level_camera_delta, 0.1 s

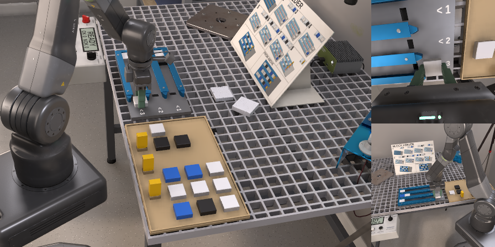R -84 871 1168, 0 100 0, 24 0 -97, 39. Camera 1771, 4 63 77, 100 -6 0

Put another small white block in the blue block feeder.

R500503501500500500490
